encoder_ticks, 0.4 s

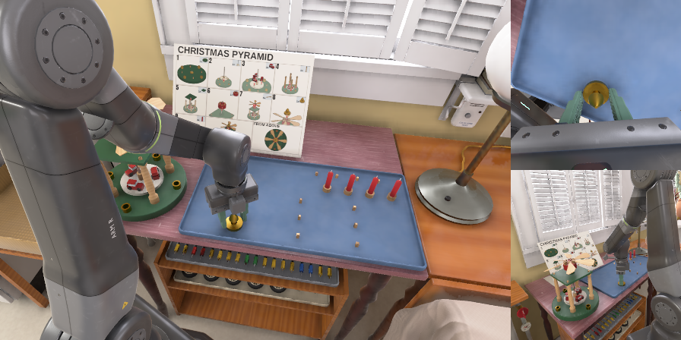R joints -11 23 111 0 46 -46, 412 0 28, 0 0 -100, 84 -55 0, 41. Torso joints 310. Base. Camera 61 -282 643, 60 38 -70, 54 -84 1
1926,2304,3312,2048,2574,1526,41,310,0,0,2048

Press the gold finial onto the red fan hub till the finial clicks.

1926,2305,3311,2048,2574,1526,13,310,0,0,2048
